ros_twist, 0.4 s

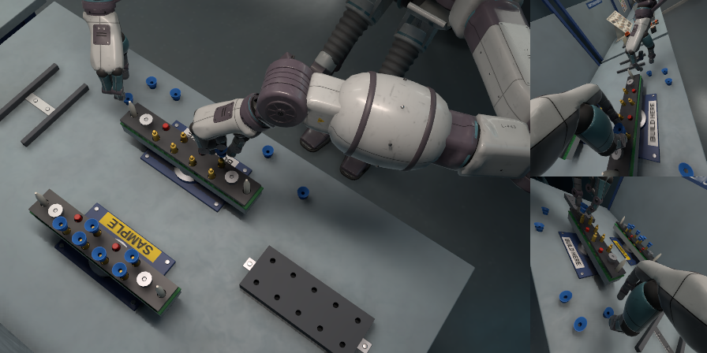R 711 -264 73, 0 0 -100, 79 61 0, 21, tips 21 29 153, 22 87 154, 9 54 92. L 724 47 140, 2 1 -100, -58 82 0, 7, tips 22 -39 152, 23 -78 154, 9 -55 79. Base. Camera 1088 428 1058, -36 -27 -89, -63 78 2

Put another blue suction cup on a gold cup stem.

right_twist: {linear: {x: 0.002, y: 0.002, z: -0.045}, angular: {x: 0.00, y: 0.00, z: 0.00}}
right_gripper: {position: 0.021}
right_thumb: {thumb_x: 0.000, thumb_y: 0.000, thumb_z: 0.000}
right_index: {index_x: 0.000, index_y: 0.000, index_z: 0.000}
right_middle: {middle_x: 0.000, middle_y: 0.000, middle_z: 0.000}
left_twist: {linear: {x: 0.007, y: 0.006, z: -0.014}, angular: {x: 0.00, y: 0.00, z: 0.00}}
left_gripper: {position: 0.000}
left_thumb: {thumb_x: 0.000, thumb_y: 0.000, thumb_z: 0.000}
left_index: {index_x: 0.000, index_y: 0.000, index_z: 0.000}
left_middle: {middle_x: 0.000, middle_y: 0.000, middle_z: 0.000}
cmd_vel: {linear: {x: 0.000, y: 0.000}, angular: {z: 0.000}}
